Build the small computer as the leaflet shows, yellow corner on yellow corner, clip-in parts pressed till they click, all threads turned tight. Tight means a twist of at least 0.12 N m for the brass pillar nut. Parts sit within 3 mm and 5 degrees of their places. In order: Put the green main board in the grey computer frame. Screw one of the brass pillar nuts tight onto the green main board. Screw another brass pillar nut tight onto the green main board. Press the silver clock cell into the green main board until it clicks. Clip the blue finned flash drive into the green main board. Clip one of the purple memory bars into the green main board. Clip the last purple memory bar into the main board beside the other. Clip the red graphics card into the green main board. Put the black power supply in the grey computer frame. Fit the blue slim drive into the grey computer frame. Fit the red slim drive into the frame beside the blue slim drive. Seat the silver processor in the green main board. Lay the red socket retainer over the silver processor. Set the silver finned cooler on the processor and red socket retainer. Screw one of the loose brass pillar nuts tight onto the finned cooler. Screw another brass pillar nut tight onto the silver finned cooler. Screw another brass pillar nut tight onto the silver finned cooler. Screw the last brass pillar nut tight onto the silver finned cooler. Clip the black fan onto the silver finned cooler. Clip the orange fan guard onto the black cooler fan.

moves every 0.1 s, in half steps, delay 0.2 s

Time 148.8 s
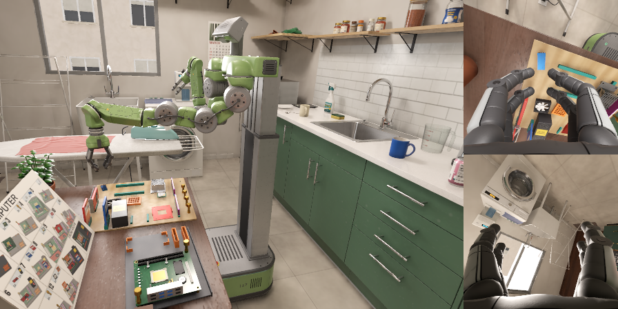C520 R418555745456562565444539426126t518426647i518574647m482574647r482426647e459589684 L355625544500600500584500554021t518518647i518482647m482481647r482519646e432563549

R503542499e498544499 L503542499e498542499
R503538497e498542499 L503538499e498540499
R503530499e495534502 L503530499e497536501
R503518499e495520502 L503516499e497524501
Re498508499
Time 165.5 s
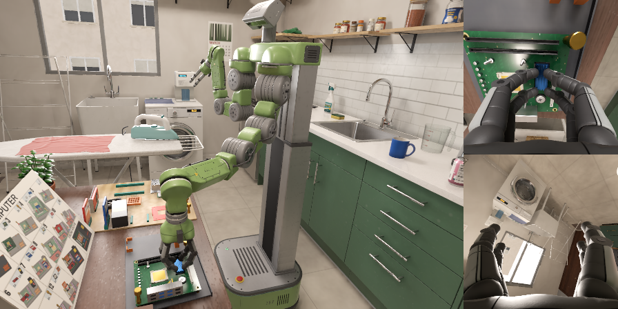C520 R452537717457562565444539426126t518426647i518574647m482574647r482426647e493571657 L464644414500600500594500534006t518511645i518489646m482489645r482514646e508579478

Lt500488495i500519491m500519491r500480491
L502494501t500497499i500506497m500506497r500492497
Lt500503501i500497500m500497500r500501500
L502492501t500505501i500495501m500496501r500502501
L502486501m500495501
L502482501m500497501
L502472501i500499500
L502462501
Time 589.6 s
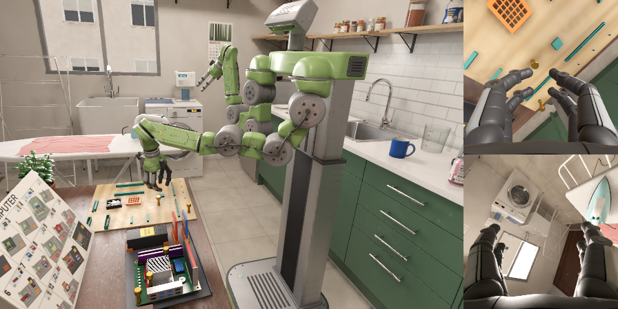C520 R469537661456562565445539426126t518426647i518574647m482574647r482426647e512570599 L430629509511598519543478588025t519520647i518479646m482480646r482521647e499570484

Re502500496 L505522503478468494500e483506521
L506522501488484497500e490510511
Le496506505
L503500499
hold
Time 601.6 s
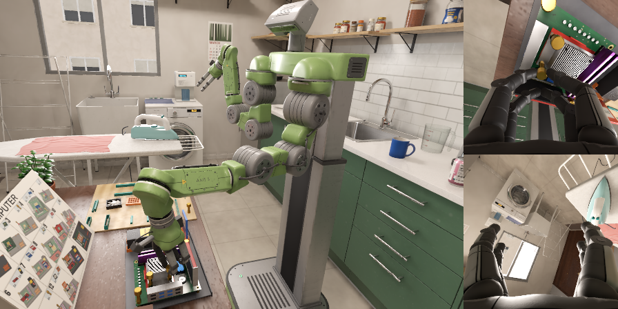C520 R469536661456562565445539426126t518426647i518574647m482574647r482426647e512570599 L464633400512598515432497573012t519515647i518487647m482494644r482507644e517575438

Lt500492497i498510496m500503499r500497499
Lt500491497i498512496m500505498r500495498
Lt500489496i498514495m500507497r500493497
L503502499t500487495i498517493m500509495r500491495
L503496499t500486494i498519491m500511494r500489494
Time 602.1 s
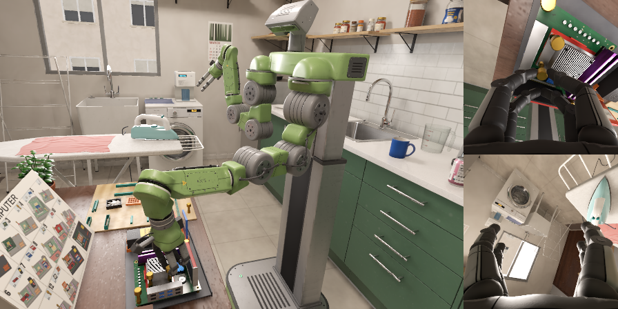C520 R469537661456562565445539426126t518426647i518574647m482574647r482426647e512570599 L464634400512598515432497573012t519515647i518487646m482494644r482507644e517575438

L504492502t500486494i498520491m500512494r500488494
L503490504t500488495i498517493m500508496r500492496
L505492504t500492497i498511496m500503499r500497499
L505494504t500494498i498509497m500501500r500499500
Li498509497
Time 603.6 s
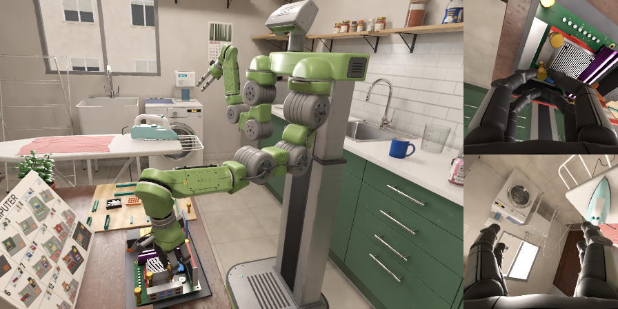C520 R469537661456562565445539426126t518426647i518574647m482574647r482426647e512570599 L465634401512598515432497573012t519515647i518487646m482494644r482507644e518575439

L502492501i498520491
L503490499t500488496i498517493m500508496r500491497
L504490495t500493497i498511496m500503499r500497499
L504494495t500494498i498509497m500501500r500499500
L503498495i498509497
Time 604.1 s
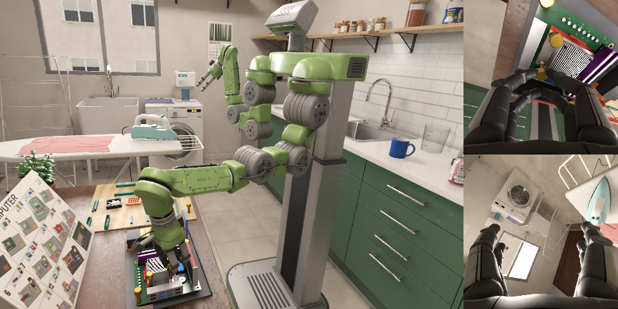C520 R469536661456562565445539426126t518426647i518574647m482574647r482426647e512570599 L465632401512598515432497573011t519515646i518487646m482495644r482507644e518574439

L502504496i498509496
L501506498i498510496
L502508501i498510496
L502508501i498509497
Li498509497
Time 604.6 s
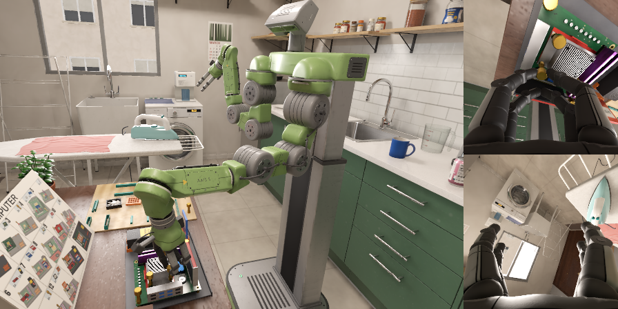C520 R469536661456562565445539426126t518426647i518574647m482574647r482426647e512570599 L465633400512598515432497573012t519515647i518487647m482494644r482507644e518574438

Li498509497
Li498510496
Li498510496
L502500501500508500500i498509496m500501499
L504500495500548500500t500494498i498508497r500499500
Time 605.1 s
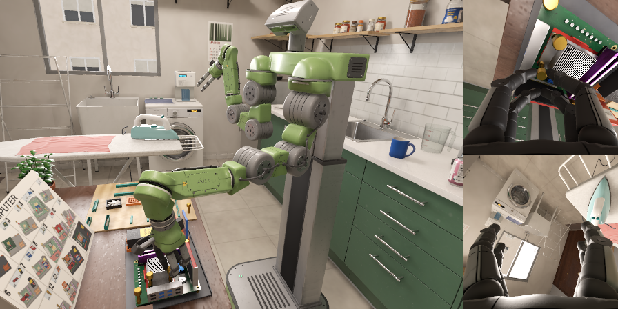C520 R469536661456562565445539426126t518426647i518574647m482574647r482426647e512570599 L465634400512598515432497573012t519515647i518487647m482494644r482507644e518575438

L504500491500594500500i498508498
L503500488500618500500i498508498
L502500487500622500500t500493497i498509497m500502499r500498499
L502500487500624500500t500492497i498510496m500503499r500497498
L499500488500624500500t500492497i498510496m500504499r500495498
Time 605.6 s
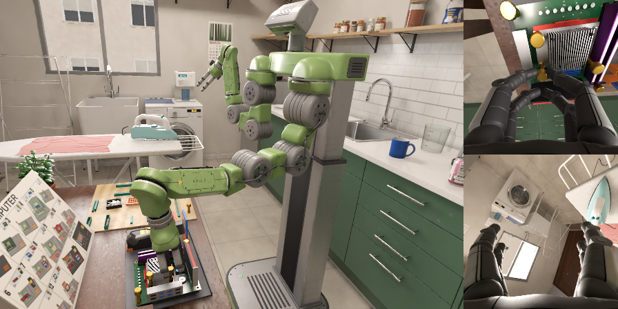C520 R469537661456562565445539426126t518426647i518574647m482574647r482426647e512570599 L465634398519598504491497600011t519515647i518488647m482494644r482508645e516578439

L499500488498622499500t499492497i498511495m500506497r500495497
L496498489498622499500t499490496i498512495m500507497r500494497
L494500490500624500500t499491496i498511495m500506497
Re498500499 L493500492500624500500i498511495e518552513
L492500494500622500500i498511495
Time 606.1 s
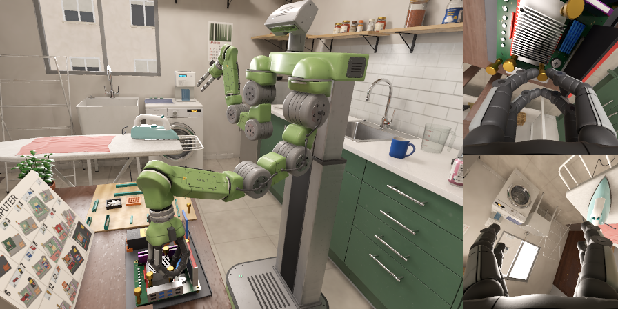C520 R469537662456562565445539426126t518426647i518574647m482574647r482426647e512570599 L463634395511598484590497543009t520515646i518489646m482495644r482507644e519592445

L491498496500622500500i498511496
L489498499500622500500i499511496
L490498502499624502500i499511496
L492498503499624502500i499511496
L493500505500624500500i499512495
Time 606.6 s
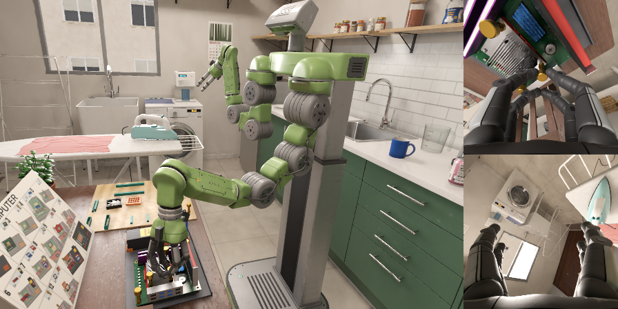C520 R469537662456562565445538426126t518426647i518574647m482574647r482426647e512570599 L460634396491598483580497439010t520514646i518489646m482495644r482507644e525601447

L496500509500622500500
L497500510502622501500
L501500512502624501500e497500479
Re499502502 L504500511502624501500e489498477
L506500510502624501500
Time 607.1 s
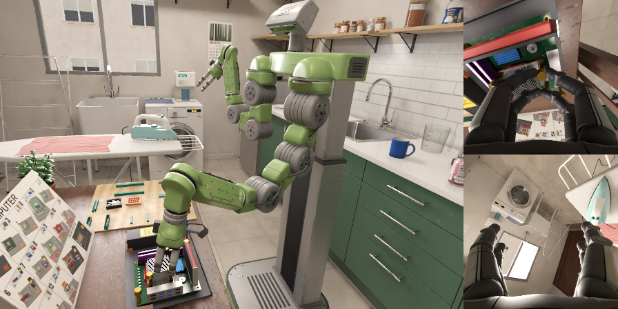C520 R469537661456562565445539426126t518426647i518574647m482574647r482426647e512570599 L459634398481598498493497400011t519514646i518488647m482495644r482507644e526602445

L507500508500624500500
L510500507500624500500
L511498505502624501500
L512498503502624501500t499492498i499514494
L513500502502616501500
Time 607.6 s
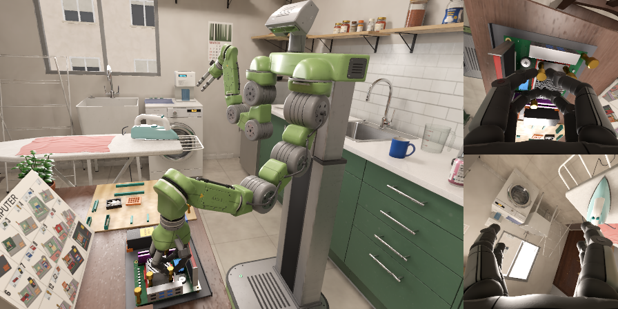C520 R469536661456562565445539426126t518426647i518574647m482574647r482426647e512570599 L461634401492598517404497472011t519514646i518487647m482495644r482507644e522597438

L508500502500574500500
L504500502500530500500
hold
hold
L503492504t500494497i500511495m500504498r500496498
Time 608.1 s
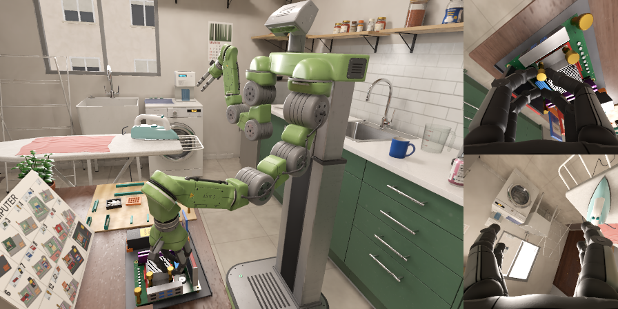C520 R469536661456562565445539426126t518426647i518574647m482574647r482426647e512570599 L463634401502598518404497527010t519514646i518488647m482495644r482507644e519591437

L501486503502488501500t500498499i500504498m500501499r500499499
L496486505502448501500t500500499i500499500m500499500r500501500
L489490504500404500500t500501500i500499500m500499500r500501500
L488496503500380500500t500502500i500499500m500498500r500502500
L487498498500376500500t500503500i500499499m500497500r500502500
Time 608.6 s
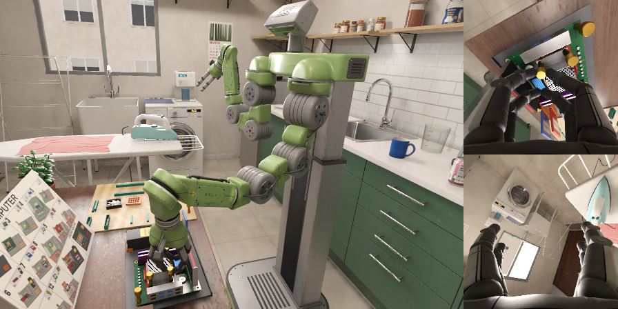C520 R469536661456562565445539426126t518426647i518574647m482574647r482426647e512570599 L462633401496598518400497492014t519515646i518485647m482493644r482508644e521590438

L487500494500378500500t500504500i500497499m500496500r500504500
L489500490500378500500t500502500i500497499
L493500488499376502500i500497500
L497498488499376502500i500498500
L500498487499378502500i500500501
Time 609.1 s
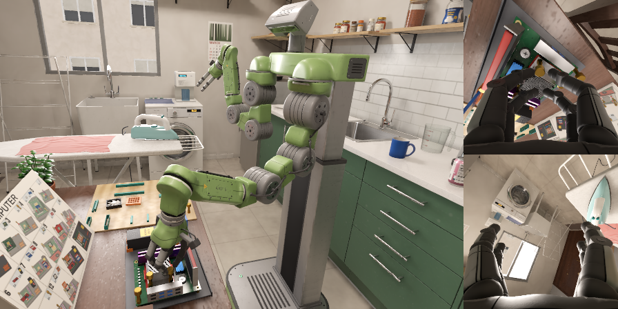C520 R469536661456562565445539426126t518426647i518574647m482574647r482426647e512570599 L458633399482598504463497407021t519519646i518482646m482489644r482512644e527593443

L502498486500376500500i500499500m500497501r500502501
L507500486500376500500m500494502r500504502
L510500487499376502500m500494502r500505502
L511500490499376502500m500495502r500505502
L512498493500378500500m500497501e484478501
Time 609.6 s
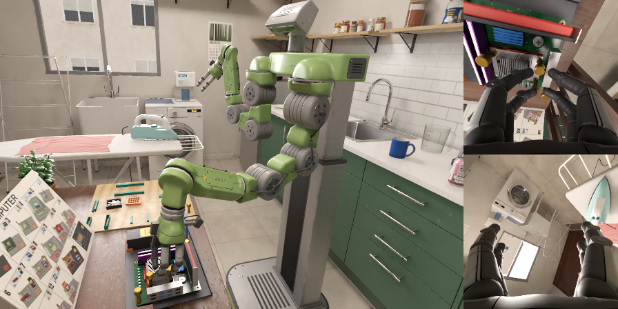C520 R469537661456562565445539426126t518426647i518574647m482574647r482426647e512570599 L459633395488598485566497425022t519519646i518480646m482485645r482515645e527592448

L516498494500376500500i500501500e476478495
L517498497500376500500m500498500
L517500501500376500500r500501500
L517498506499376502500
L516498508499376502500
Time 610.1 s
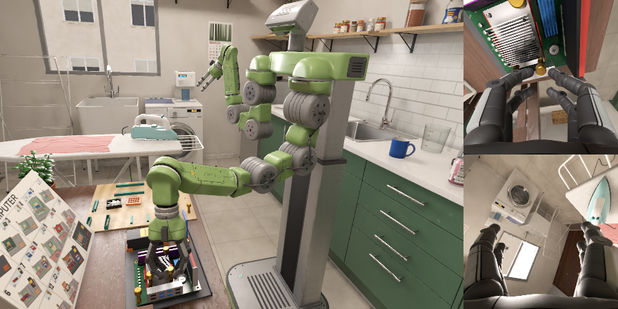C520 R469537661456562565445539426126t518426647i518574647m482574647r482426647e512570599 L463633394508598482597497525022t519519646i518481646m482481646r482519647e522584446

L514498509500376500500
L510498511500376500500e482462478
L509500513500384500500e487478481
L506504510500424500500e494496488
L503506504
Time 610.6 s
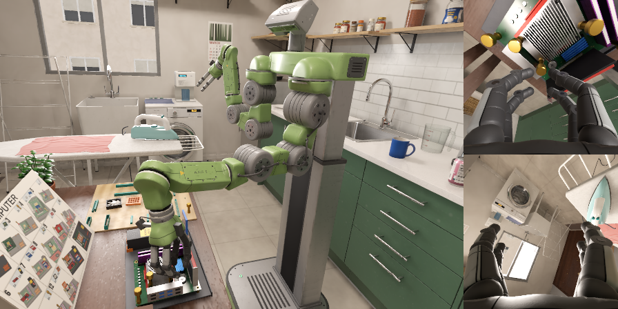C520 R469537661456562565445539426126t518426647i518574647m482574647r482426647e512570599 L466633397520598498522498597022t519519646i518481646m482481646r482519647e517574442

L502506501
L500502500499500502500
L502500501
hold
Lt500498500i500502500m500502500r500497500
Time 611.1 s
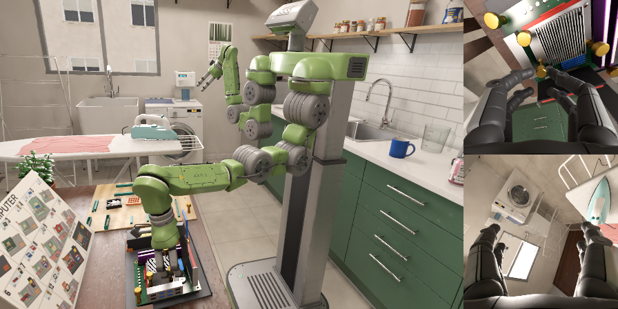C520 R469536661456562565445539426126t518426647i518574647m482574647r482426647e512570599 L466634397519598500509498600022t519519646i518481646m482481646r482519647e517575441

L503498499500502500500t500496500i500504500m500504500r500495500
Lt500496500i500504500
L500498500500502500500t500496500i500504500m500504500r500495500
L500498500500504500500t500501500i500505500m500504500r500495500
Li500499500m500504500
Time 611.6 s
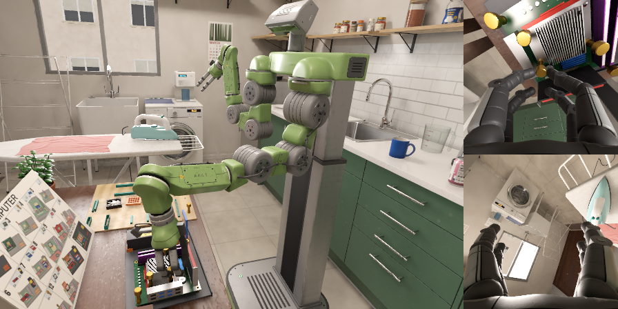C520 R469536661456562565445539426126t518426647i518574647m482574647r482426647e512570599 L466634397519598500510498599016t519516647i518484646m482484646r482515647e517575442

L503498499500510500500t500498500i500501500m500501500r500499500
L501498494502550501500t500494498i500507497m500504498r500495497
L496500489502596501500t500490497i500512495m500508496r500491495
Re499500497 L494500488500618500500t500489496i500514494m500511495r500489495e511554519
L492498489498622499500i500513495
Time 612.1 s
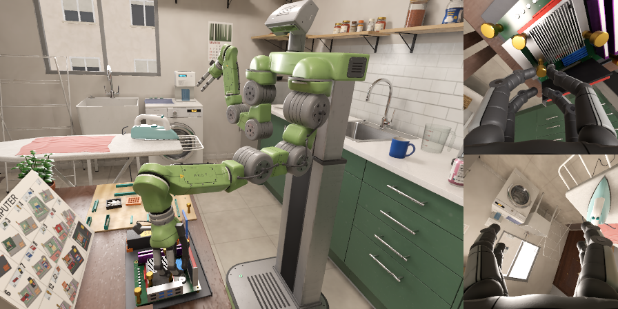C520 R469536661456562565445539426126t518426647i518574647m482574647r482426647e512570599 L466634396518598494544497590013t519515647i518486646m482490645r482508644e518578443

L491498491500624500500m500506498
L487500494500624500500
L487500498500624500500
L487498500500624500500
L488500503500624500500
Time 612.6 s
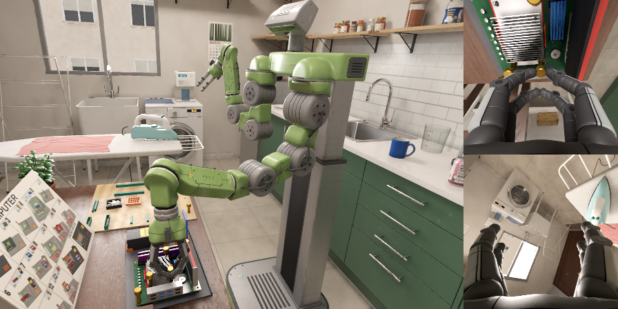C520 R469536661456562565445539426126t518426647i518574647m482574647r482426647e512570599 L462634394503598481600497502013t519514647i518486646m482493644r482505643e523591447

Re498500499 L489500508500624500500e516532499
L491498509500624500500
L492498512500624500500
L496498513500624500500
L499500515500624500500
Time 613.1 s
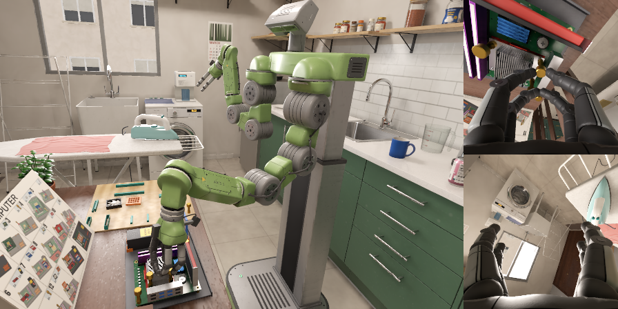C520 R469537661456562565445539426126t518426647i518574647m482574647r482426647e512570599 L458634396484598489547497412013t519514647i518486646m482493644r482505643e527597447

L504500515500624500500
L507498514500624500500
L509498513500622500500
L513498511500622500500
L514498509500624500500
